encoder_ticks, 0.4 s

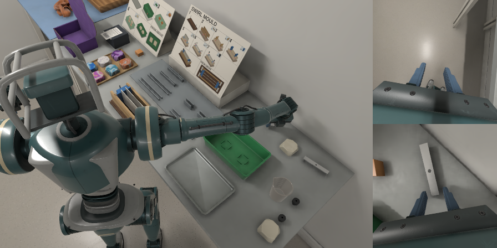R joints 54 88 -92 36 -44 60 -60, 262 -790 18, 25 -2 -97, -7 -100 0, 40. L joints 98 85 -98 130 -108 82 68, 391 364 146, 32 13 -94, 37 -93 0, 45. Torso joints 415. Base. Camera -482 -266 1087, 60 -8 -80, -12 -99 1
2660,3046,1004,2453,1542,2730,1362,40,3163,3010,928,3524,814,2977,2824,45,415,0,0,2048

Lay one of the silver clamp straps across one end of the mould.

2660,3046,1004,2454,1541,2729,1365,0,3163,3010,928,3524,814,2976,2824,45,415,0,0,2048
